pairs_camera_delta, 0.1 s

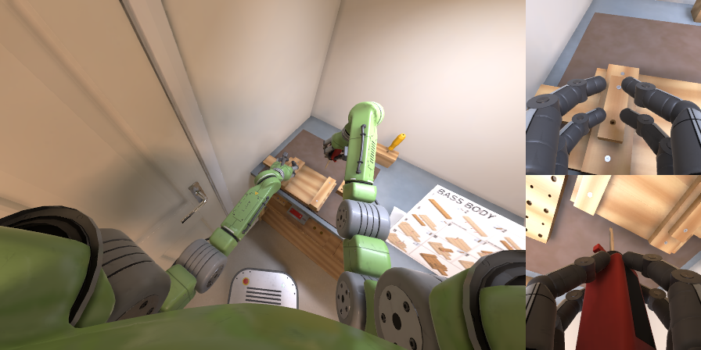R 305 -93 756, 0 32 95, -99 -15 5, 10, tips 20 -10 143, 18 16 145, -18 25 146, -18 -21 145. L 120 -47 824, 42 -31 85, 87 41 -28, 14, tips 18 15 147, 18 -15 147, -18 -15 147, -18 15 147. Base. Camera 793, 0 -55 -83

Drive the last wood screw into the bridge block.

R: position x=+50 y=+14 z=-6 rotation rx=-0.2 ry=+0.3 rz=-0.1 grip=-10 thumb thumb_x=-2 thumb_y=+23 thumb_z=-14 index index_x=+0 index_y=-40 index_z=-26 middle middle_x=+0 middle_y=-44 middle_z=-23 ring ring_x=+1 ring_y=+43 ring_z=-25 | L: position x=+0 y=+0 z=+1 grip=+1 thumb thumb_x=+0 thumb_y=+0 thumb_z=+0 index index_x=+0 index_y=+0 index_z=+0 middle middle_x=+0 middle_y=+0 middle_z=+0 ring ring_x=+0 ring_y=+0 ring_z=+0 | base forward=+0 left=+0 turn_left=+0.0
